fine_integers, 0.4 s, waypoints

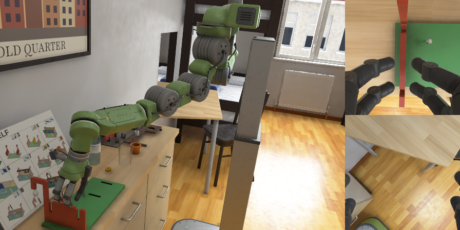R 161 -721 252, 34 -28 -90, -71 -71 -5, 126, tips 18 -74 147, 18 74 147, -18 74 147, -18 -74 147. L 387 709 118, 22 3 -98, 0 -100 -3, 20, tips 18 18 146, 18 -18 146, -18 -18 147, -18 18 147. Base. Camera -102 1400 686, 24 -92 -32, -96 -28 9
16084,-72114,25191,27100,-11406,6585,12610,1842,-7383,14668,1842,7367,14672,-1842,7367,14672,-1842,-7365,14674,38720,70918,11812,-30931,16,-3372,1999,1848,1824,14640,1842,-1775,14613,-1842,-1807,14657,-1842,1786,14677,0,0,0

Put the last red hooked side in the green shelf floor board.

16077,-72150,25171,27098,-11404,6584,12610,1842,-7381,14669,1842,7362,14675,-1842,7362,14675,-1842,-7362,14675,40150,56789,17774,-30865,4855,-5342,2103,1848,1813,14617,1842,-1760,14618,-1842,-1825,14641,-1842,1843,14616,17,14,1
